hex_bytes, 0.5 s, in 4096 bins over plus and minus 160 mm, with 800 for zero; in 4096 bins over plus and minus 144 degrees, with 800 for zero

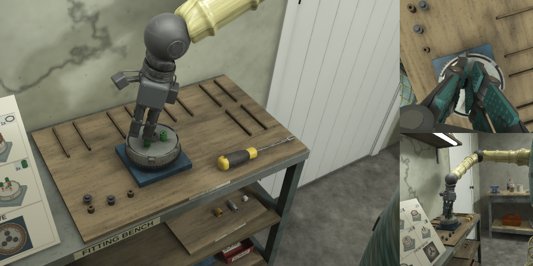R -87 620 731, -22 97 0, 1 0 100, 9. Base. Camera 747, 4 65 76, 100 -6 0

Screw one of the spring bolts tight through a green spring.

7F383A7F97B480194EFFF800800800
